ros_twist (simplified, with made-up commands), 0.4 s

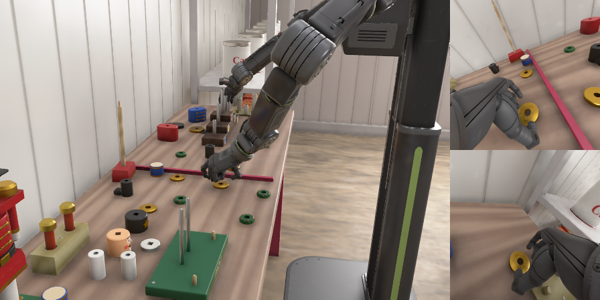R 546 -486 20, 18 10 -98, 49 -87 0, 28, tips 13 12 94, 13 67 93, 5 37 58, -8 34 52, -18 33 47. L 408 232 19, 6 -34 -94, -99 -17 0, 33, tips 13 -8 92, 13 -71 93, 6 -36 62, -8 -34 55, -18 -33 50. Base. Camera 196 1318 507, 17 -92 -34, -98 -19 1

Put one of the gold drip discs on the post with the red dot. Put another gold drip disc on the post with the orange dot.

right_twist: {linear: {x: 0.002, y: 0.000, z: -0.014}, angular: {x: 0.00, y: 0.00, z: 0.00}}
right_gripper: {position: 0.034}
right_thumb: {thumb_x: 0.000, thumb_y: -0.006, thumb_z: -0.001}
right_index: {index_x: 0.000, index_y: 0.005, index_z: 0.000}
right_middle: {middle_x: 0.000, middle_y: 0.000, middle_z: 0.006}
right_ring: {ring_x: 0.000, ring_y: 0.000, ring_z: 0.004}
right_little: {little_x: -0.001, little_y: 0.000, little_z: 0.003}
left_twist: {linear: {x: 0.000, y: -0.002, z: -0.011}, angular: {x: 0.00, y: 0.00, z: 0.00}}
left_gripper: {position: 0.033}
left_thumb: {thumb_x: 0.000, thumb_y: 0.000, thumb_z: 0.000}
left_index: {index_x: 0.000, index_y: 0.000, index_z: 0.000}
left_middle: {middle_x: 0.000, middle_y: 0.000, middle_z: 0.000}
left_ring: {ring_x: 0.000, ring_y: 0.000, ring_z: 0.000}
left_little: {little_x: 0.000, little_y: 0.000, little_z: 0.000}
cmd_vel: {linear: {x: 0.000, y: 0.000}, angular: {z: 0.000}}
